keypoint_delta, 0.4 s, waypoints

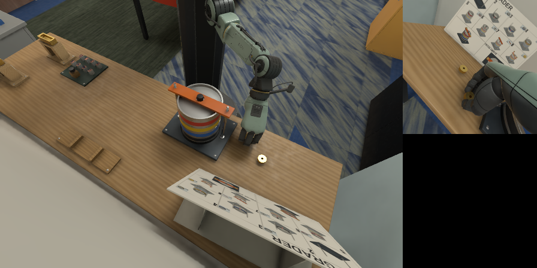R 196 635 354, 0 100 -1, -27 -1 -96, 21, tips 20 34 148, 28 72 150, 5 77 150, -16 69 146. Base. Camera 656, 0 87 50, 100 0 0

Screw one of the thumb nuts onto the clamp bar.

R489371558492500483504500510t499514496i499490497m501494498 B500500500
